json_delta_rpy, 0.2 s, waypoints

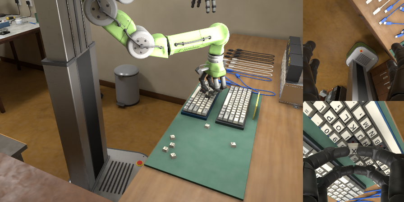R 502 27 855, 4 5 -100, -63 77 1, 9, tips 18 -13 131, 18 13 131, -18 6 131, -18 -6 131. L 424 476 1116, 0 0 -100, 56 -83 0, 126, tips 18 74 147, 18 -74 147, -18 -74 147, -18 74 147. Base. Camera 429 -938 1378, -17 84 -52, 98 20 0

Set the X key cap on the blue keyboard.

{"right": {"position": {"x": -3.1, "y": 14.9, "z": -0.1}, "rotation": {"roll": 0.1, "pitch": 0.2, "yaw": -9.4}, "grip": 0.00, "thumb": {"thumb_x": 0.0, "thumb_y": 2.7, "thumb_z": -1.2}, "index": {"index_x": 0.0, "index_y": -3.9, "index_z": -2.3}, "middle": {"middle_x": 0.0, "middle_y": -4.5, "middle_z": -3.3}, "ring": {"ring_x": 0.0, "ring_y": 4.5, "ring_z": -3.3}}, "left": {"position": {"x": -0.1, "y": -0.7, "z": 0.1}, "rotation": {"roll": 0.1, "pitch": 0.0, "yaw": -0.7}}, "base": {"forward": 0.6, "left": -0.1, "turn_left": 0.0}}
